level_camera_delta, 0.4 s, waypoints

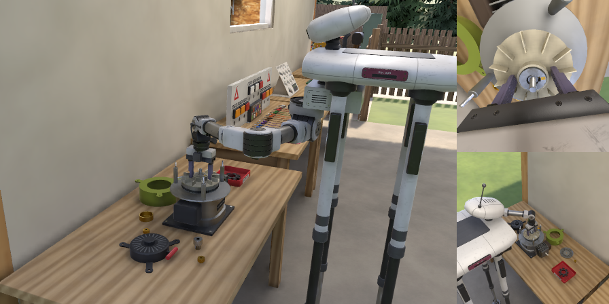R -92 664 1573, -1 100 0, 94 1 -35, 70. Base. Camera 850, 1 33 94, 100 -3 0

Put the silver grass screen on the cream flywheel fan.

R500462500
